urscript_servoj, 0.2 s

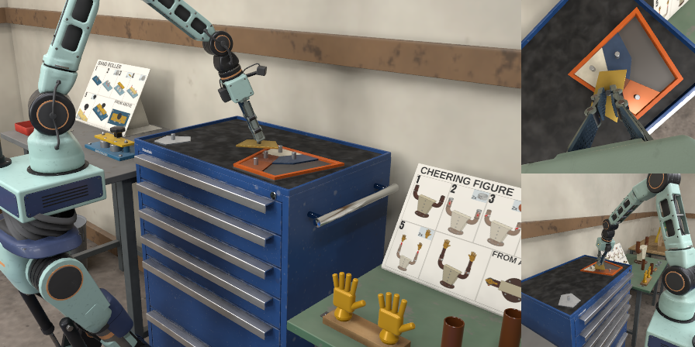R joints 23 17 0 111 -4 29 10, 527 -221 82, 35 -18 -92, -49 -87 -1, 12. Torso joints 379. Base. Camera -582 -1319 501, 68 66 -33, 70 -71 0
servoj([0.4025, 0.2929, 0.0019, 1.9452, -0.0707, 0.4984, 0.1669])
rq_move(233)
set_torso([0.379])
set_base([0.000, 0.000, 0.0000])

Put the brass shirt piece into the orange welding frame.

servoj([0.7028, 0.3955, 0.2030, 1.7986, 0.0568, 0.5517, -0.2972])
rq_move(255)
